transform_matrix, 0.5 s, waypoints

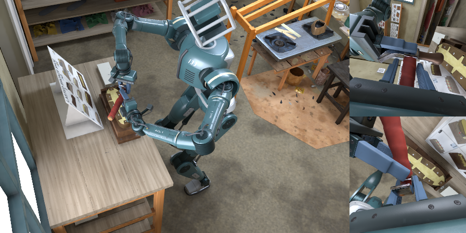R 436 2 246, -2 3 -100, 78 -63 -3, 25. L 460 33 248, 7 -100 -1, 4 1 -100, 42. Base. Camera 763 1140 1476, -30 -57 -77, -91 40 7
right matrix: 0.632 0.775 -0.015 0.436 0.775 -0.631 0.026 0.002 0.010 -0.028 -1.000 0.246; gripper: 0.025
left matrix: -0.997 0.038 0.066 0.460 -0.066 0.010 -0.998 0.033 -0.038 -0.999 -0.007 0.248; gripper: 0.042
base: 0.000 0.000 0.000

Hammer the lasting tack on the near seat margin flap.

right matrix: 0.632 0.775 -0.013 0.436 0.775 -0.631 0.028 0.002 0.013 -0.027 -1.000 0.248; gripper: 0.000
left matrix: -0.995 -0.014 0.098 0.459 -0.099 0.055 -0.994 0.031 0.008 -0.998 -0.056 0.248
